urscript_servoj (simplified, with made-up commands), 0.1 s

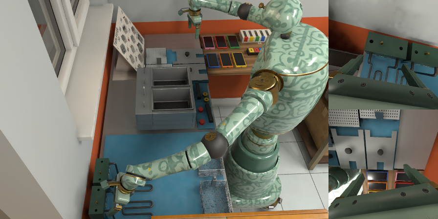R joints 78 38 -60 63 112 -124 19, 587 -340 193, 0 0 -100, 70 -71 0, 110. L joints 77 79 -94 45 120 -46 3, 443 782 138, 46 27 -85, 50 -87 0, 108. Torso joints 369. Base. Camera 20 1121 1226, 31 -59 -75, -89 -46 -1
right: servoj([1.3547, 0.6548, -1.0411, 1.0993, 1.9564, -2.1709, 0.3234])
right: rq_move(0)
left: servoj([1.3386, 1.3730, -1.6355, 0.7837, 2.1030, -0.8084, 0.0544])
left: rq_move(5)
set_torso([0.369])
set_base([0.000, 0.000, 0.0000])

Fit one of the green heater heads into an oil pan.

right: servoj([1.3545, 0.6559, -1.0412, 1.1010, 1.9568, -2.1711, 0.3241])
left: servoj([1.2601, 1.3360, -1.6287, 0.7367, 2.1634, -0.7470, -0.0100])
set_base([0.000, 0.000, -0.0003])
